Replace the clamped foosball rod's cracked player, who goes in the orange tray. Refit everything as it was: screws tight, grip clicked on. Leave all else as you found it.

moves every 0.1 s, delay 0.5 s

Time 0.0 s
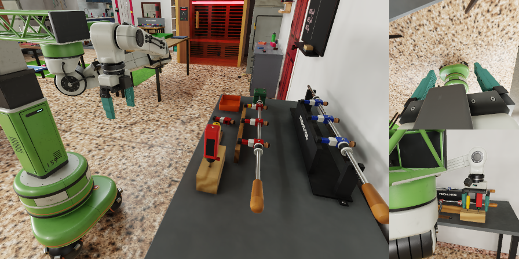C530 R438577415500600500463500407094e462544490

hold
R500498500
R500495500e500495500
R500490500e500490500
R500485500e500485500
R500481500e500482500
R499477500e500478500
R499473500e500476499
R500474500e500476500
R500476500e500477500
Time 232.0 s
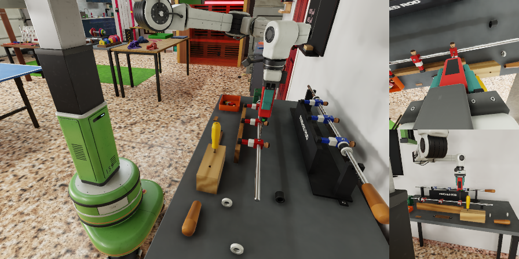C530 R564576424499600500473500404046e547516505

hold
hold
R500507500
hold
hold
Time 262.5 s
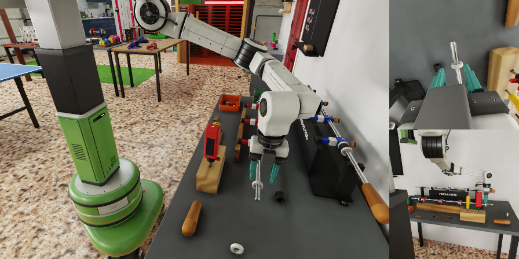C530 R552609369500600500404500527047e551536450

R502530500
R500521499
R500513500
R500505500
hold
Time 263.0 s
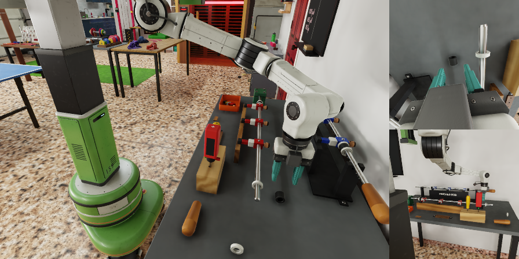C530 R568614369500600501404500527047e550537448

hold
hold
R500504501
R500509501
R499516501500499500500
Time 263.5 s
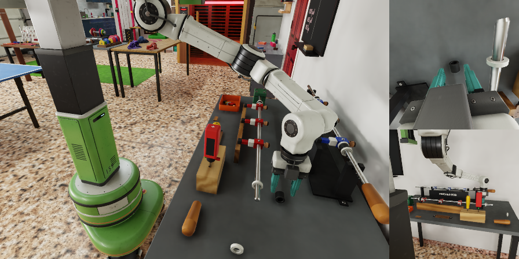C530 R569624369500600500404500527047e548541445

R499520500
R499518500
R499512500
R500506500
hold
hold
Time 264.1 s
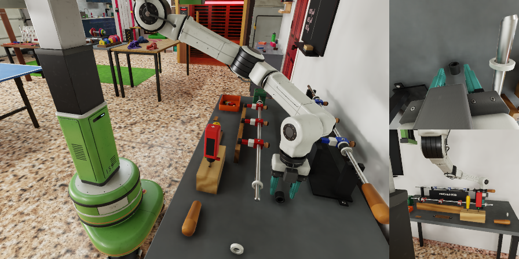C530 R569628370500600500404500526047e547543445

R500499500500500500470
hold
hold
hold
hold
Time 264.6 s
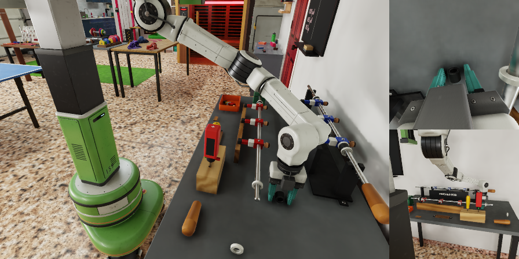C530 R569634369500600500403500526047e545546443

hold
hold
hold
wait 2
R500496500
R499491498
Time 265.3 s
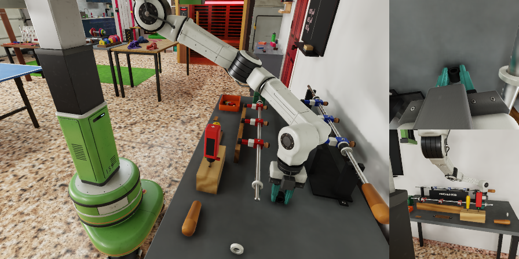C530 R569634369500600500403500526028e545546443

R495485492
R489481484
R483480474e501487480
R479479466
R477478463
R476479463500501500500
R477480466
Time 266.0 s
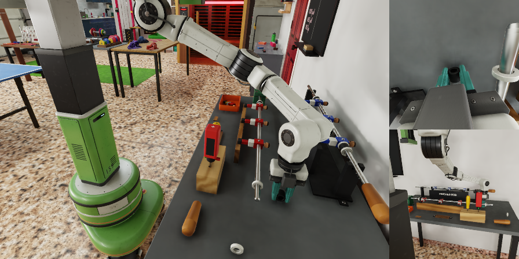C530 R567630367500600500403500526028e546545443

R477483473
R475486487
R473491500e503497505
R478501507e503502509
R484510508e501506508
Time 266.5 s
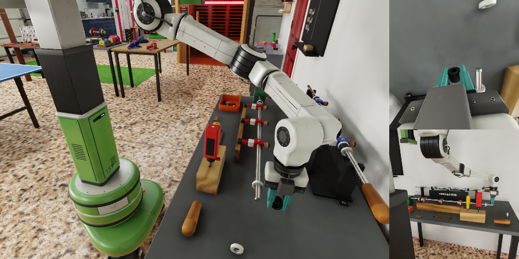C530 R555618348500600501404500527028e543538427

R491514506500501501500e499508505
R496511503
R499506501
hold
hold
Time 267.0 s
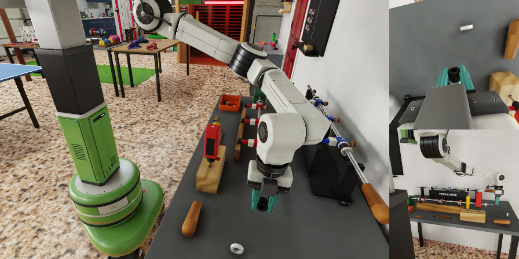C530 R543615346500600500404500527028e543537426

hold
R501499502
R502499505
R502499507
R502500508
R501500507
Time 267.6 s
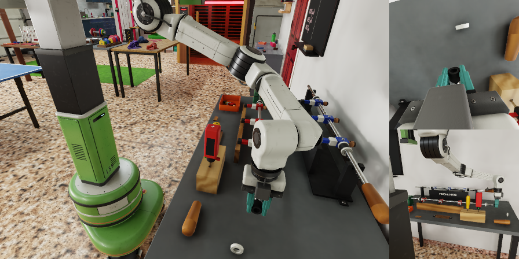C530 R542619347500600500404500528028e543540427

R501500506
hold
hold
hold
R501500505
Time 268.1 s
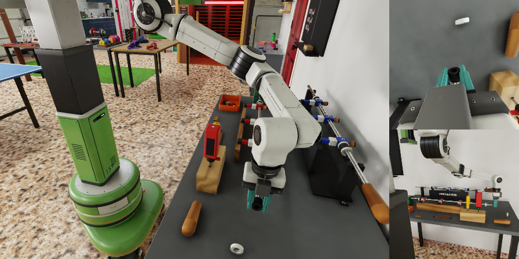C530 R543619350500600500404500528028e544540430

R502500509
R504499515
R505500520
R507500527e508498524
R509500532
R510500536
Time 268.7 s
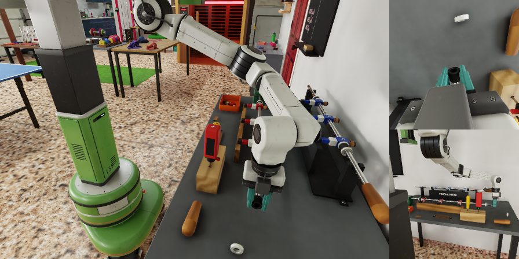C530 R543619352500600500404500528028e545540432

R510500537
R510500537
R510500538e504497534
R510500538e504495534
R510500537
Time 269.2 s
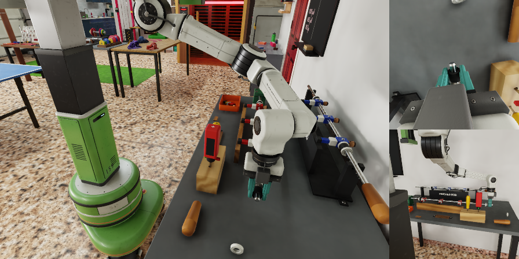C530 R547619363500600499404500528028e549541446

R510499537
R510500538
R510500538
R510499537e497495532
R510500537e497493531
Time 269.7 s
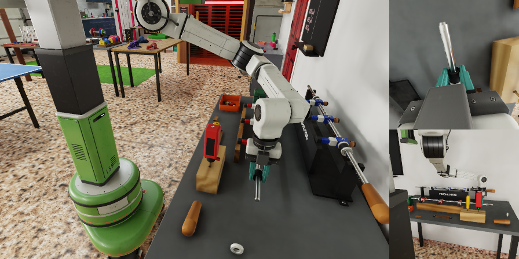C530 R551619379500600499404500528028e550540460

R510500537
R509499535
R508500530
R506500523
R504499516
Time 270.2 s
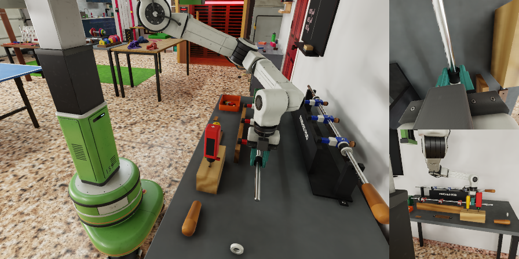C530 R556619397500600499404500528028e549539477

R502500510
hold
hold
hold
R501499504
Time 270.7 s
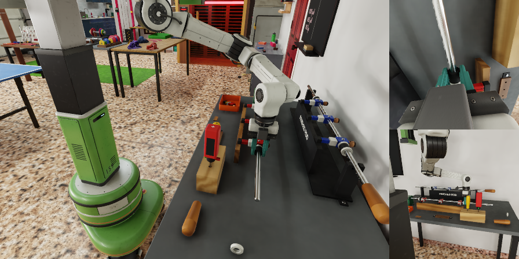C530 R560619412500600499404500528028e547538491

R501499505501499500517
hold
hold
hold
hold
R500500500
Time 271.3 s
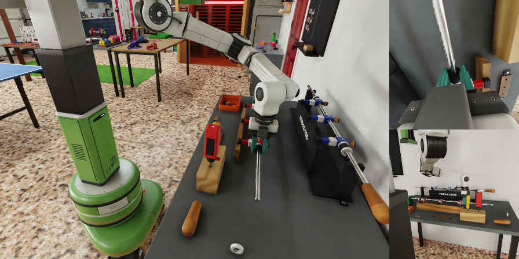C530 R561619414500600500404500528028e546537492

hold
hold
R500495500500500500506
R499489499
R498480495
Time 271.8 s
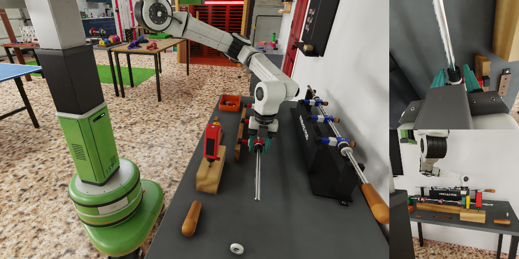C530 R561619415500600500404500527045e546537493

R497475488e507487493
R494480475e510489481
R490489464e511496469
R487499455e509504459
R487506451e506509454
R487509449e504508451
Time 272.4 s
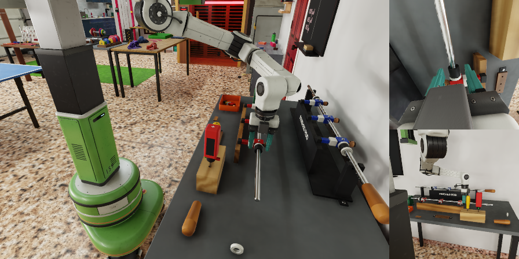C530 R560612412500600500404500527051e548534492

R486510450
R486509450
R486509450
R486509450e492506450
R486509449e490503450
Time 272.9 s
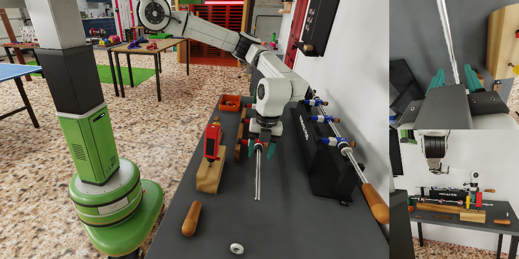C530 R555611392500600501404499527051e552534475

R487509449e487501450
R486509450
R486509450
R484509451
R479509454
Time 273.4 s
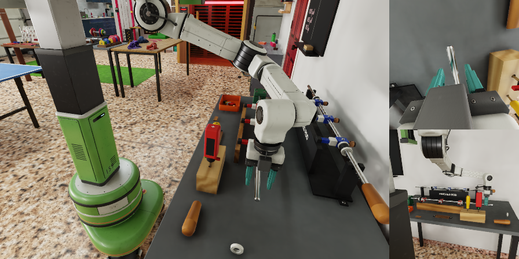C530 R547616365499600501404499527051e550539448

R474508459
R471507468e476499468
R472505478
R480503487
R487501493
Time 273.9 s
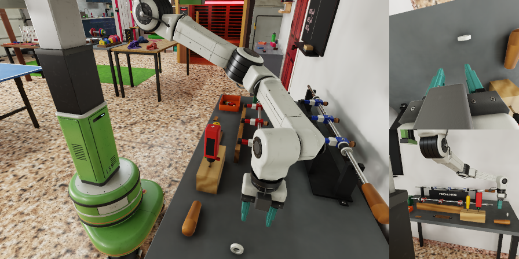C530 R539621339499600501404499527051e539540420

R494500497
hold
hold
hold
R501504500
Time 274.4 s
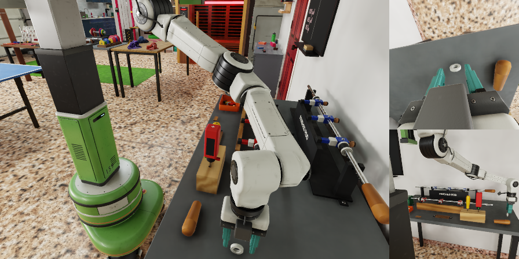C530 R526624326500600501404500527051e528541405

R502509500
R502516501
R501520501
R501518500
R500512500
R500506500
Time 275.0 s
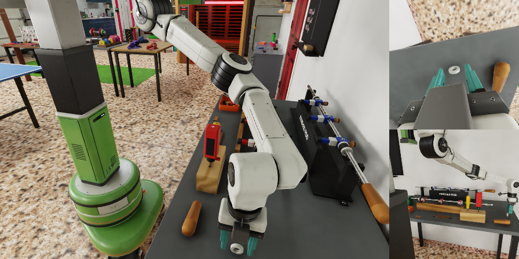C530 R525625325500600500404500527051e527541404

hold
hold
R500499500500500500475
hold
hold
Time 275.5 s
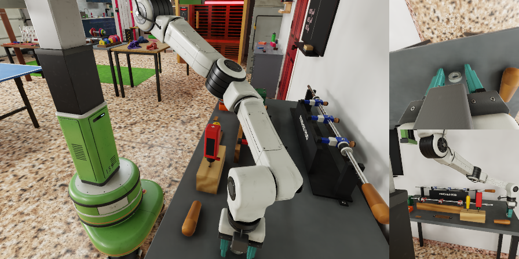C530 R526634325500600500404500527051e523545402

hold
hold
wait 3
R500500500500500500492
hold
hold
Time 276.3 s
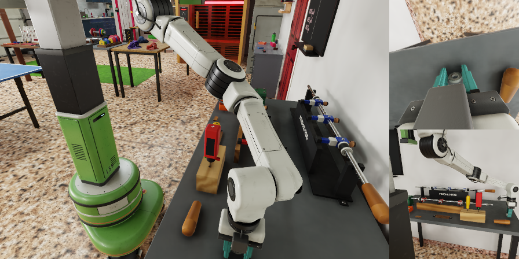C530 R526634325500600500404500527032e522545402

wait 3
R500495501
R502489503
R508484511
R515482521
R522480532500500500500e533491535
R526480537e533491540
R526483536e528491538
R521486530
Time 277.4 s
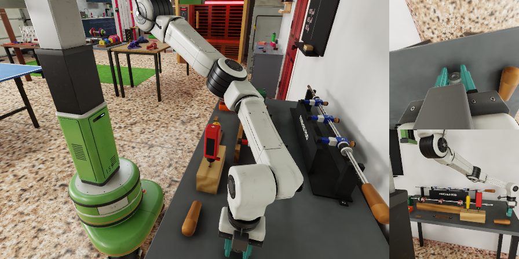C530 R526632326500600500404500527031e524545403

R514489520
R509494513
R504498506
hold
hold
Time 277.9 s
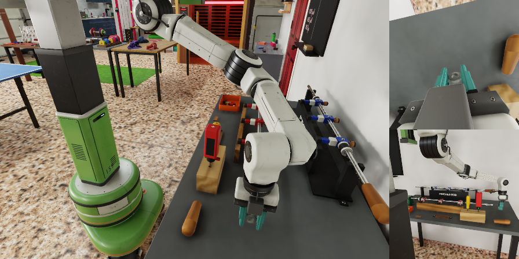C530 R539621343500600500404500527031e541540424

R501499503
R502499506
R502500507
R501500507
R501500506
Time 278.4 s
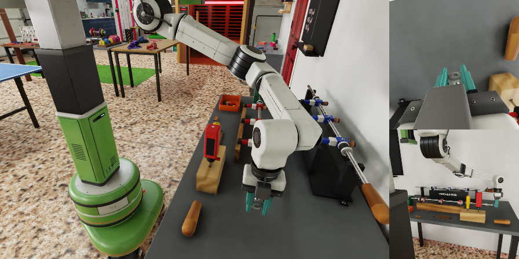C530 R542619347500600500404500527031e543539427

R501499506
hold
hold
R501499505
R503499510
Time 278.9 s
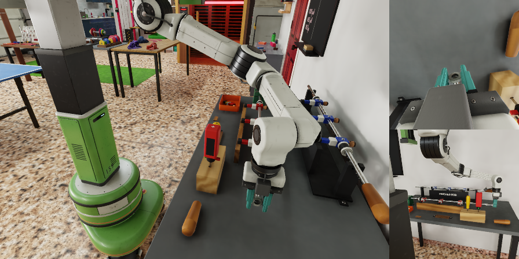C530 R543619351500600500404500527031e544540430

R505499519
R507500527
R510500537e510499536
R512500544e510497544
R514499549e508498548
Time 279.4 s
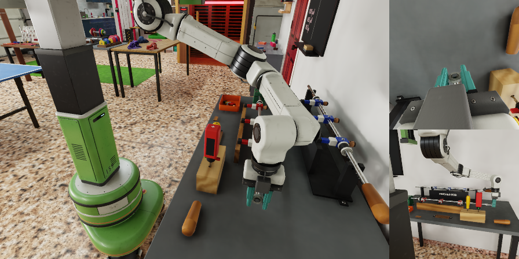C530 R544619353500600500404500527031e545540432

R514500550e505499550
R514500551e502498549
R513499550e500496548
R513500548e498495545
R512500544e496496541
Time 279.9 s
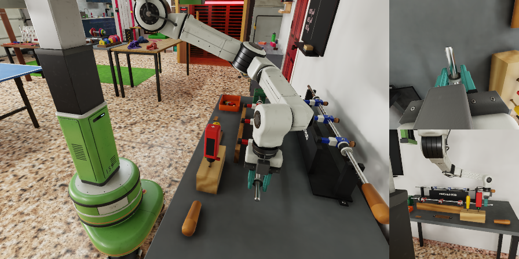C530 R549619371500600500404500527031e549540449

R509499536e495496533
R507500526e495498524
R504500517e497498515
R503500511500500500516e498498510
R501500506
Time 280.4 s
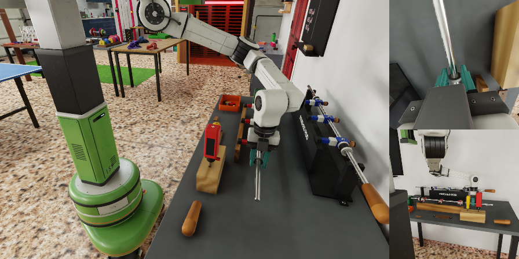C530 R557619399500600500404500527031e550538479

hold
R500500500
hold
hold
hold
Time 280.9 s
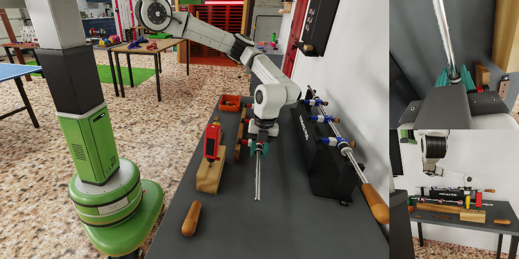C530 R559619408500600500404500527031e548537487

hold
hold
hold
R500495500500500500507
R499488499
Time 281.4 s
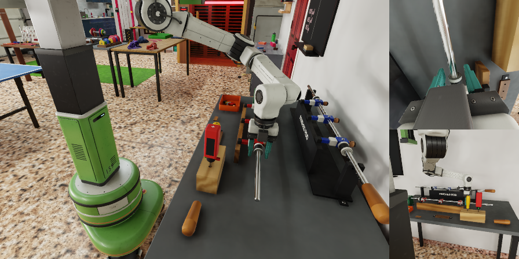C530 R559619408500600500404500527047e548537487

R496479496
R492475490
R483480480
R475488470499500500500e507498475
R469498463e506503467
R467504460499500501500
R465507459
R466507459499500500500
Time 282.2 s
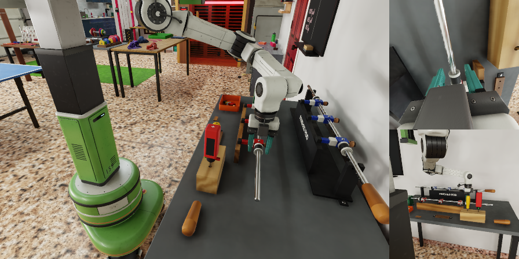C530 R557611406500600500404500527054e549534487

R466507459499500500500e497510457
R465507459e495509456
R466507458498500500500e492509456
R466507458e489509456
R465508460e487508456
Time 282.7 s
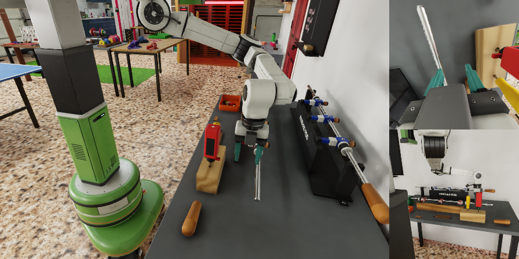C530 R542610387499600499404500527054e552537469

R464507462499500500500e485507458
R461506473498500501500e486508468
R459506486
R465511496
R473516501
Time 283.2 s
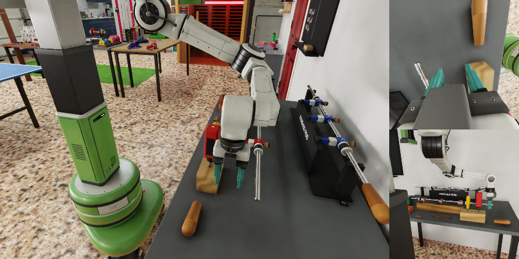C530 R523614365499600497404500527054e548542445

R485516502
R494512501
R499506500
R500502500
hold
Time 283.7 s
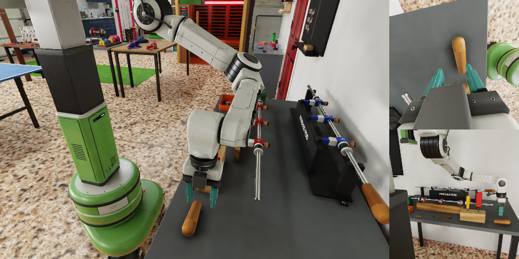C530 R503619353498600495404500527054e541546430

hold
R500504500
R500509500499501500500
R500515500
R500519500
R500518500
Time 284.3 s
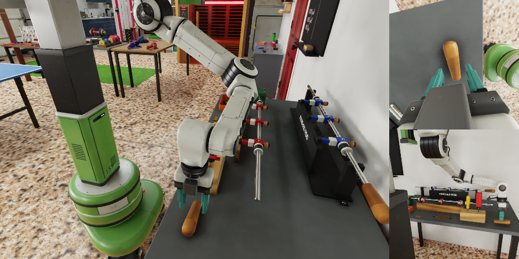C530 R499624354498600495404500527054e538550429

R500513500e497502497
Re499499497
R500501500
hold
R500500500500500500466
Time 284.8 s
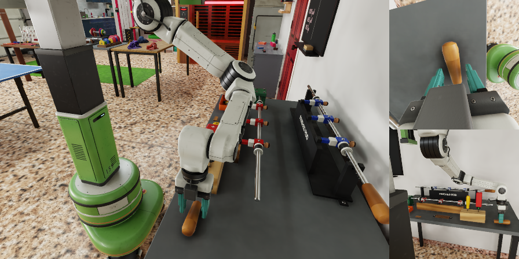C530 R499630354498600494404500528054e537553429

hold
hold
hold
hold
hold
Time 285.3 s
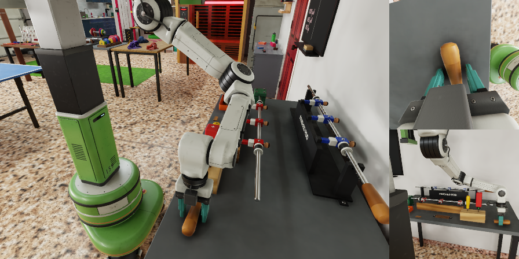C530 R500634354498600494404500528054e536554429

hold
hold
hold
hold
R500495500
R502490498
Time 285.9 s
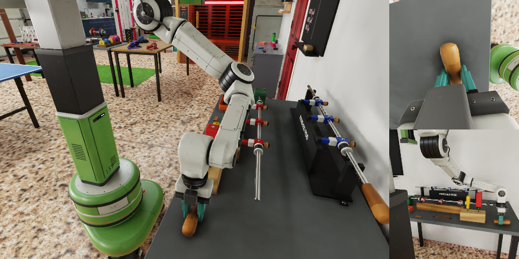C530 R500634354498600494404500528032e536554429

R509487492501500500500
R516486485
R525486477501500499500
R533488473501500499500
R539488475
R544487481501499499500e502484487
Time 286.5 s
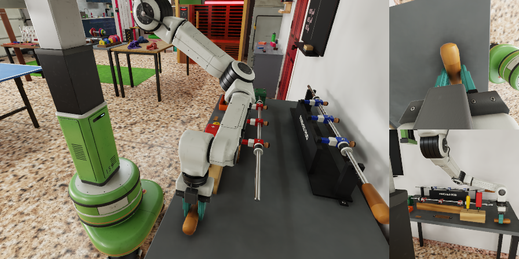C530 R500631353498600494404500528031e536553429

R547487490502499499500e505484493
R547488498e507487499
R541491503501500500500
R533492504501500499500
R522495503
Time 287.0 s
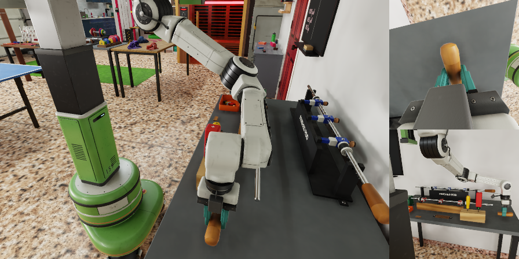C530 R517624341499600497404500528031e536547422

R514496502
R506498501
hold
hold
R501499503
